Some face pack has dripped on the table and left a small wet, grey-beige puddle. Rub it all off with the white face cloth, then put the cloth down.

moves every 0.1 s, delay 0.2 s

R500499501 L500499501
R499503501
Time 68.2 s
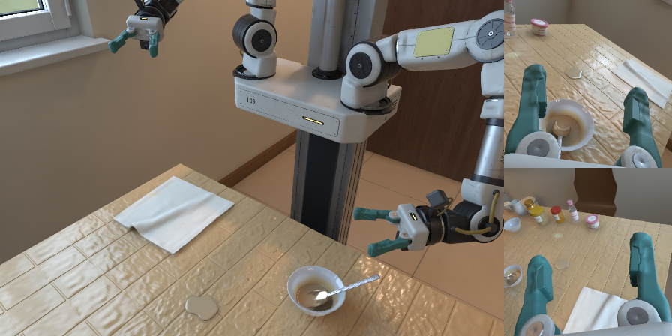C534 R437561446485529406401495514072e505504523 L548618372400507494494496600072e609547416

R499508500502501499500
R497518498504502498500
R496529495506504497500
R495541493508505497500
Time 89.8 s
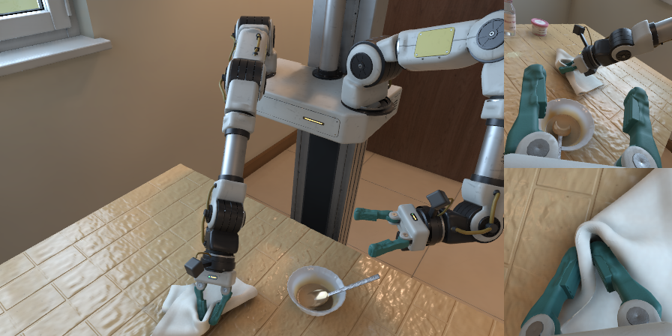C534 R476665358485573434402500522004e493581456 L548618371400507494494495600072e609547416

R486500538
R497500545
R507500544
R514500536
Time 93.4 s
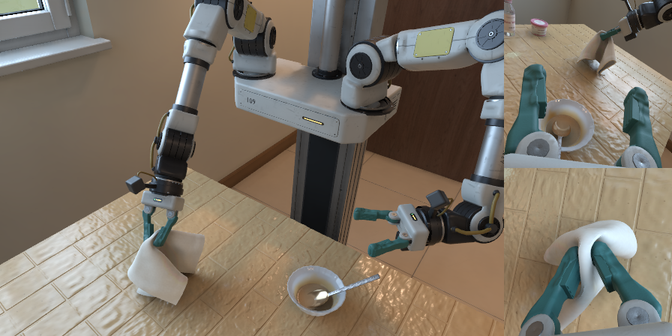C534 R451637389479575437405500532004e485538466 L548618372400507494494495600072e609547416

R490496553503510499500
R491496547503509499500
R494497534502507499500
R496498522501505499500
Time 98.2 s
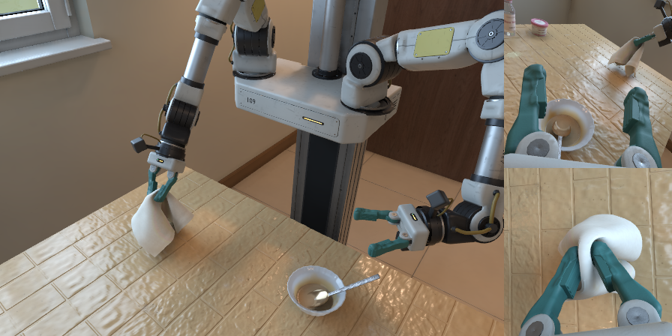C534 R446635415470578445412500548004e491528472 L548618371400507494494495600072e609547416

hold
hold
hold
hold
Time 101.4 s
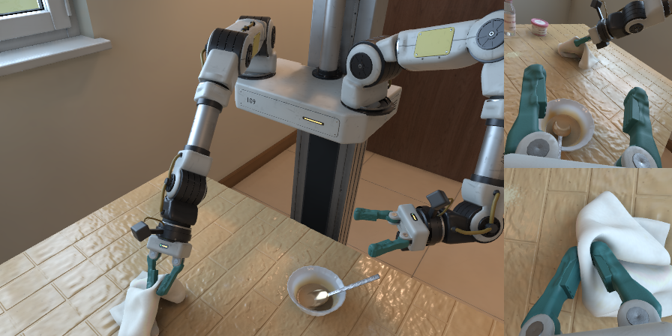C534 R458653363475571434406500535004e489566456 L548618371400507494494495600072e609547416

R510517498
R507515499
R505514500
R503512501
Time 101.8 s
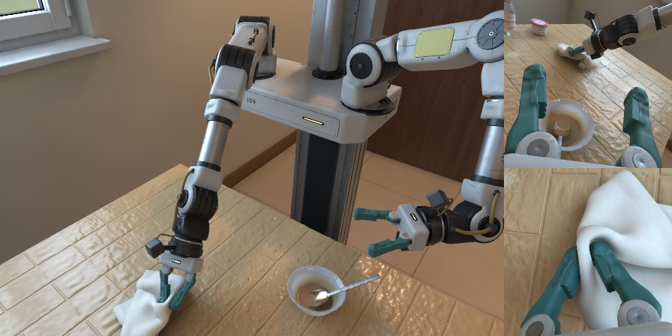C534 R462659361475571434406500535004e492574455 L548618371400507494494495600072e609547416

R503509501
R502504501
hold
R500499501
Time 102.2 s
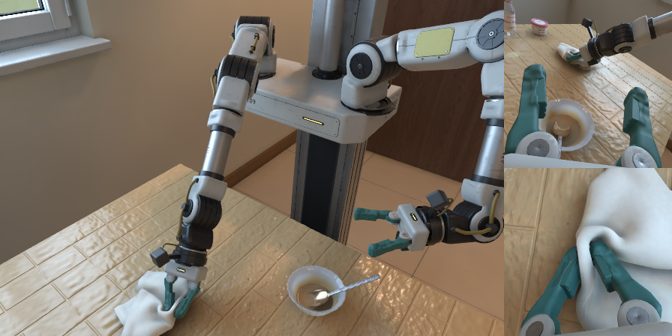C534 R463663361475571434406500535004e492579456 L548618371400507494494495600072e609547416

hold
hold
R499500501
R498500500
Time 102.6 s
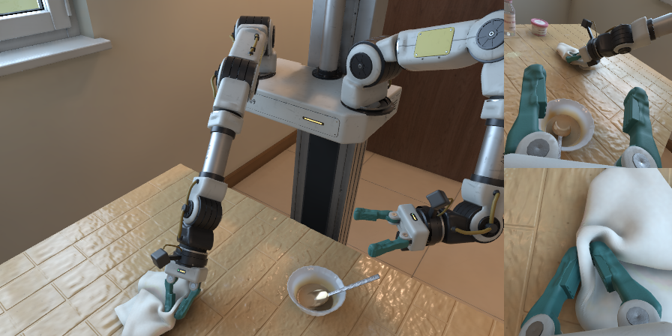C534 R463663361475571434406500535004e492579456 L548618371400507494494495600072e609547416

R496501499
R495502499
R492501500
R489500502
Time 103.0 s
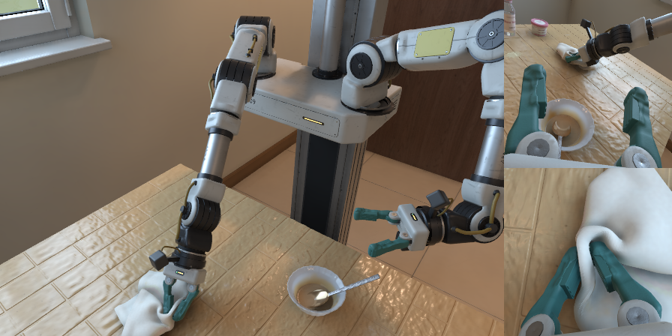C534 R461664360475571434406500535004e490581456 L548618371400507494494495600072e609547416

R489499505
R491500508
R496500511
R501500514
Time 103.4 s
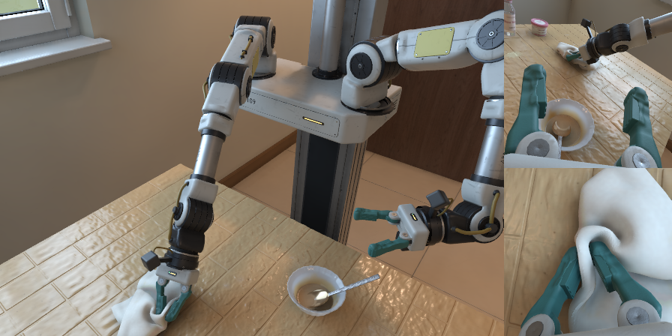C534 R457665361476571434406500535004e487581457 L548618371400507494494495600072e609547416

R504499515
R506499513
R507499507
R507499501
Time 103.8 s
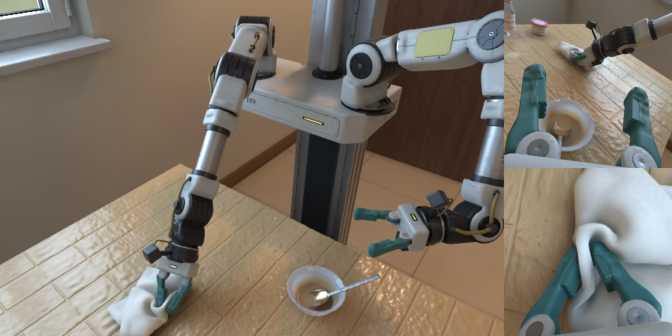C534 R459664366475571434406500535004e493576455 L548618371400507494494495600072e609547416

R505500493
R501500488
R493499486
R485499489
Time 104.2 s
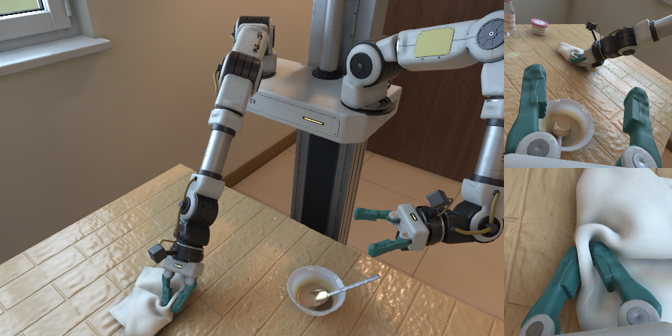C534 R460665363475571434406499535004e492578456 L548618372400507494494495600072e609547416

R477499496
R473499503
R473499509
R477499513
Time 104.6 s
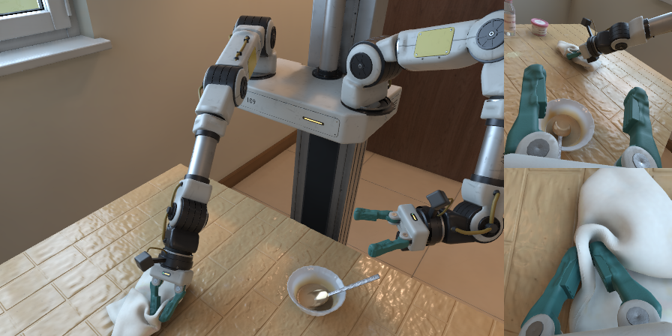C534 R451665361475571434406500535004e482585459 L548618371400507494494495600072e609547416

R487500520
R496500527
R505499528
R511499524
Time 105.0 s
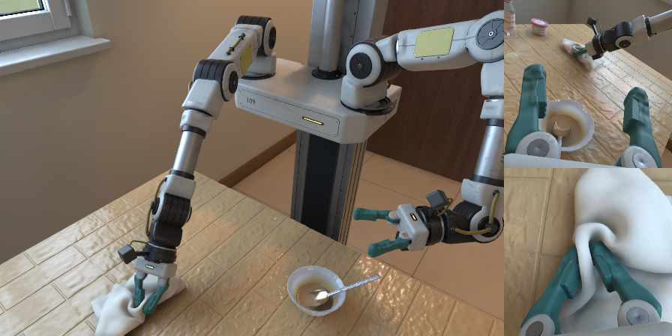C534 R447665369476571433406500534004e481577458 L548618371400507494494495600072e609547416

R515499512
R515500500
R510500487
R503500478
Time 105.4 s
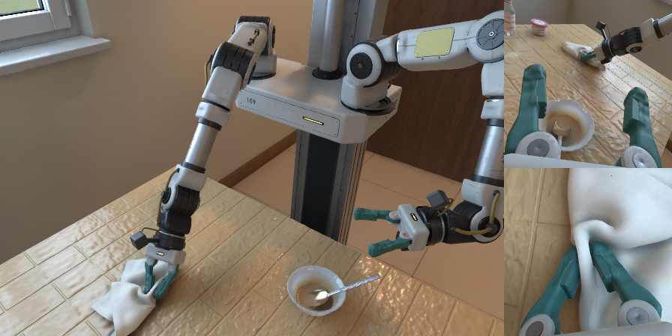C534 R452665373475571434406500535004e491572455 L548618372400507494494495600072e609547416

R493501477500499499500
R483499481
R472498492499500500500
R470495502
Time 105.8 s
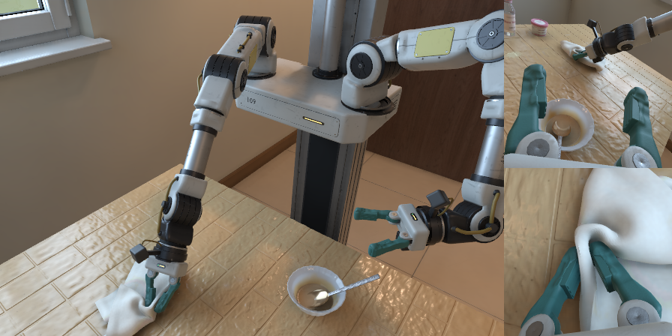C534 R449665363476572435406500534004e481581459 L548618372400507494494495600072e609547416

R482481511
R494462517499499500500
R500450524
R503449529501501500500
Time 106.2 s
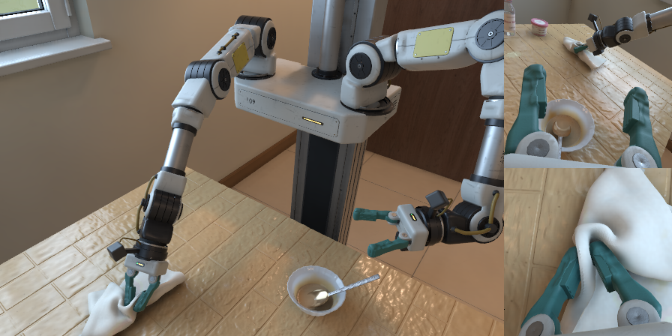C534 R442658366476570433406500534004e476574460 L548618371400507494494495600072e609547416

R503456536502502499500e513438509
R503465544503503499500e512445514
R503477551504505498500e514454515
R505485555504506498500e517461514
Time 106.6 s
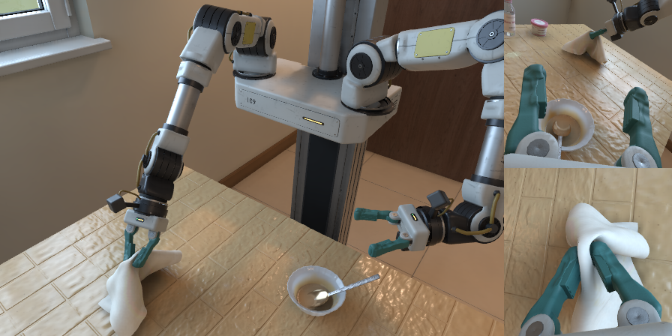C534 R443639382474572435407500537004e482548462 L548618372400507494494495600072e609547416

R505492557505506498500e516468513
R504495556505506498500
R503496551504505498500
R502497544503505498500
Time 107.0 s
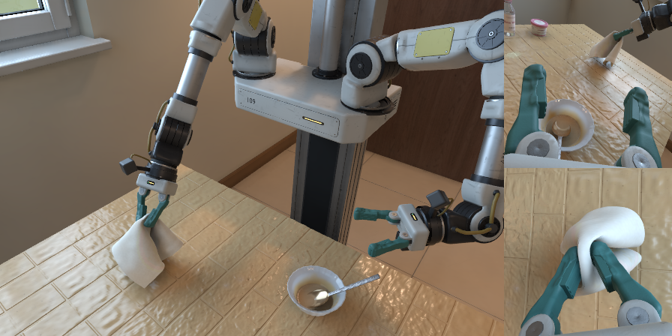C534 R445636404471576442410500544004e489534468 L548618371400507494494495600072e609547416

R502498532503504499500
R501499521
R501499511
R500499505
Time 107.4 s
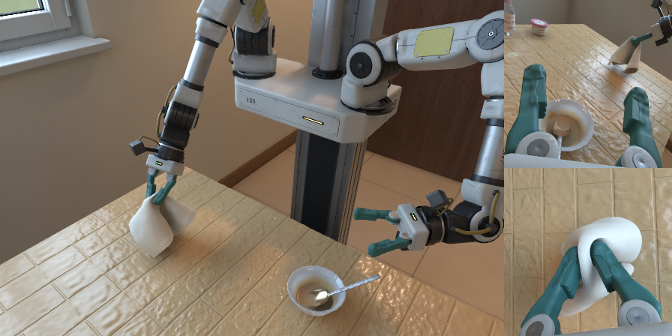C534 R446635414470578445412500547004e492528471 L548618372400507494494495600072e609547416

hold
hold
hold
R500499501500501500500
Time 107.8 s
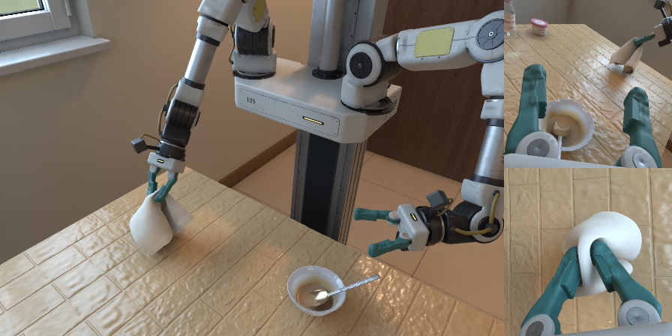C534 R446635415470578445412500548004e492528471 L548618371400507494494495600072e609547416

hold
hold
hold
hold
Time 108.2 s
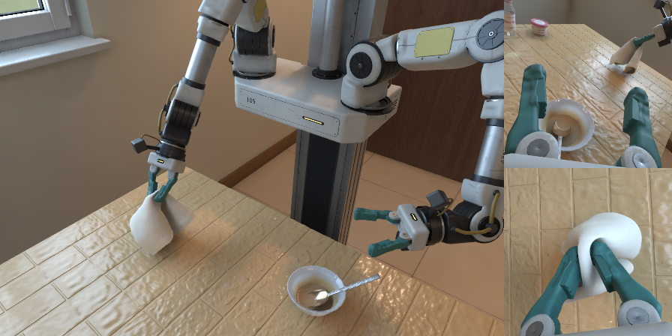C534 R446635415470578445412500548004e492528471 L548618371400507494494495600072e609547416

hold
hold
hold
hold
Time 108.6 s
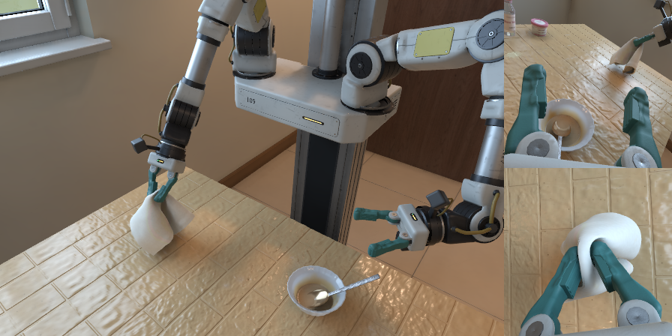C534 R446635415470578445412500548004e492528471 L548618371400507494494495600072e609547416

hold
R498503503
R497508506500501500500
R494517511500503500500
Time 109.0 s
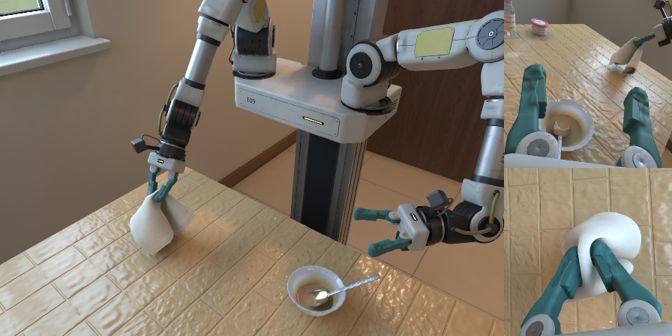C534 R446636415470578446412500548004e492528471 L548618371400507494494495600072e609547416

R492524515500504499500
R490531518500505499500
R489535520500506500500
R490531518500505500500
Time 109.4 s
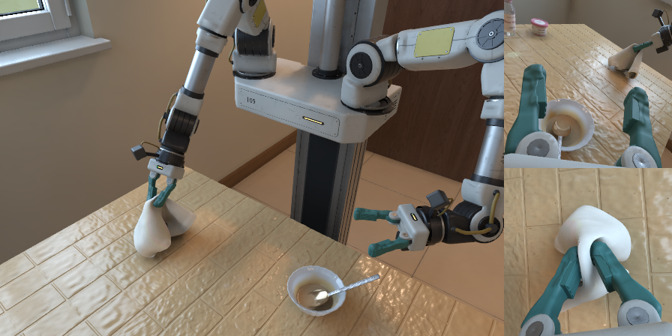C534 R443645420468579447415500552004e491535466 L548618371400507494494495600072e609547416

R492526516501504500500
R494521512e493519493
R495519511e492517495
R496515508
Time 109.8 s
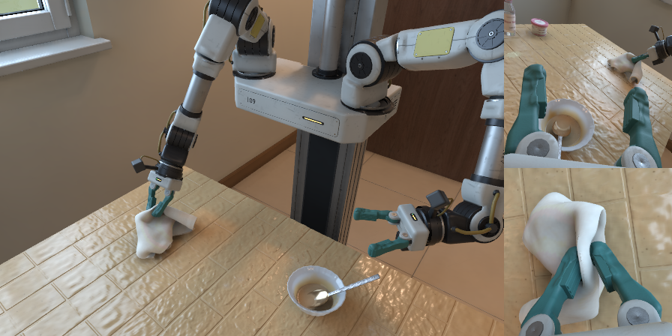C534 R439658426465579450418500557004e490545461 L548618371400507494494495600072e609547416

R497511507
R498505504
hold
hold
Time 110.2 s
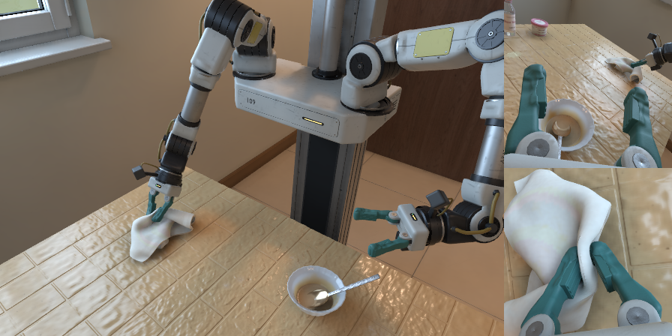C534 R438662428465579450418500557004e488549460 L548618371400507494494495600072e609547416

hold
R500500501500500500536
hold
hold
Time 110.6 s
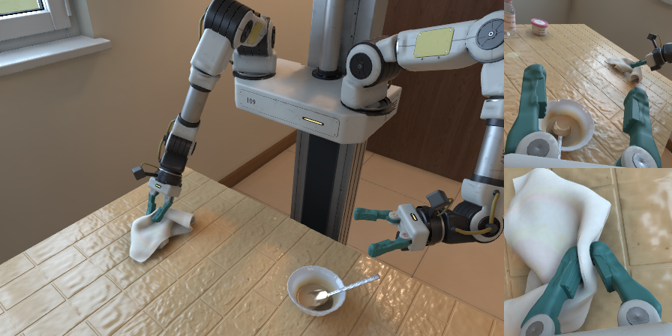C534 R438662428465579450418500557004e488549460 L548618371400507494494495600072e609547416

hold
R500499501
hold
R500498501499500500507
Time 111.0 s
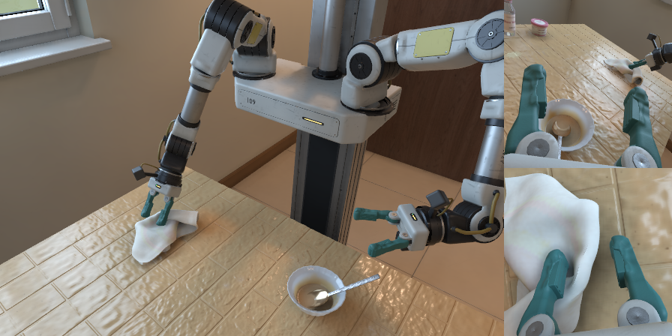C534 R438662428465579450418500557040e488549460 L548618371400507494494495600072e609547416

R501495503
R503490506500500500517
R507481511
R510474515500500500511
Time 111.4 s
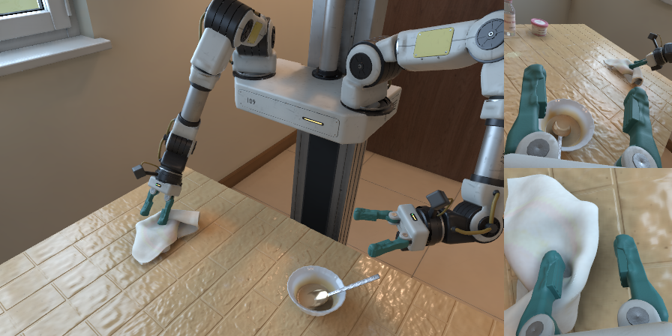C534 R439659430465579450418500557064e488547461 L548618371400507494494495600072e609547416

R512468518
R512464518
R511462518
R510463517
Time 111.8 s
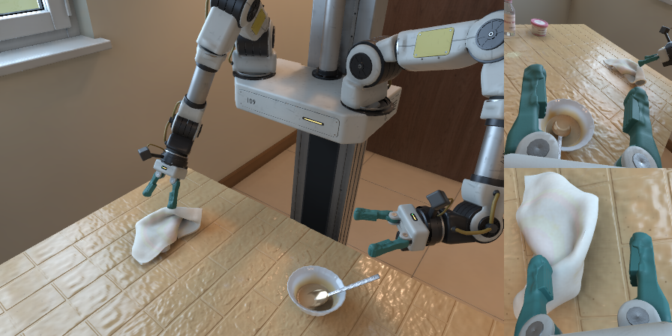C534 R443646436465579449418500557072e492535466 L548618371400507494494495600072e609547416

R508471513
R505481508
R502491504
hold
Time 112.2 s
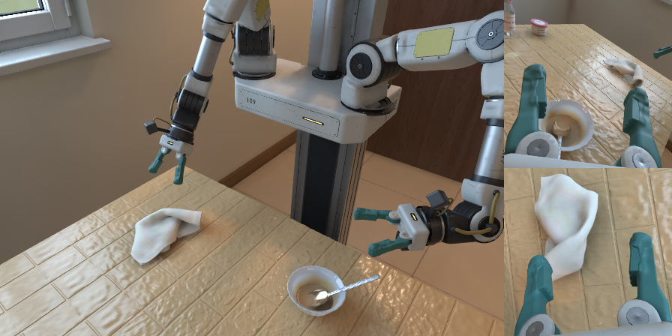C534 R446636440465579449418500557072e496524475 L548618372400507494494495600072e609547416

hold
R500499501
hold
hold
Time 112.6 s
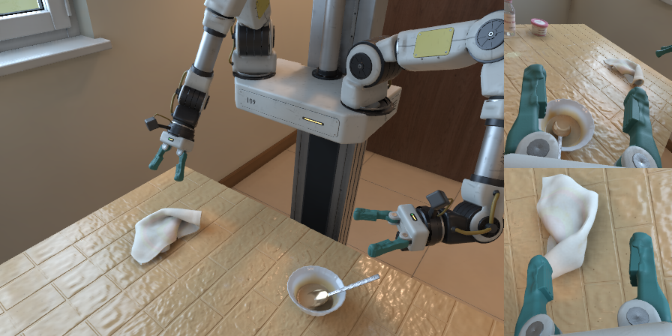C534 R446636441465579450418500557072e496523476 L548618371400507494494495600072e609547416

hold
hold
hold
hold
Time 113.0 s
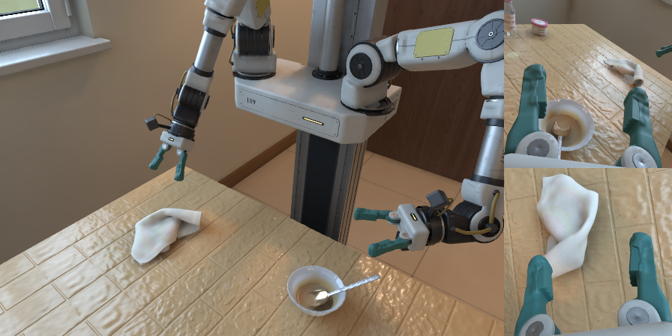C534 R446635441465579449418500557072e496523476 L548618371400507494494495600072e609547416

hold
hold
hold
hold
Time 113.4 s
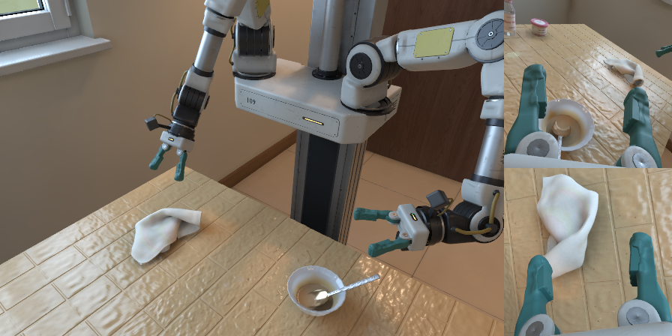C534 R446635441465579449418500557072e496523476 L548618371400507494494495600072e609547416

hold
hold
hold
hold
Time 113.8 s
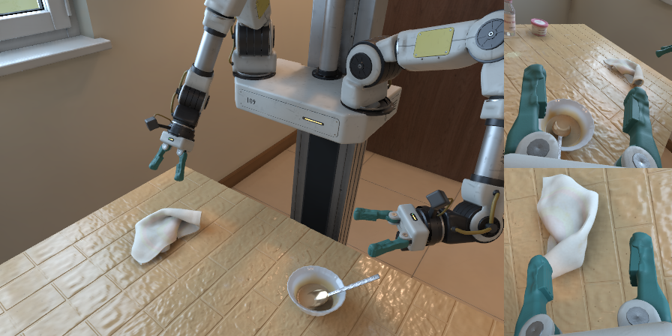C534 R446635441465579449418500557072e496523476 L548618371400507494494495600072e609547416

done
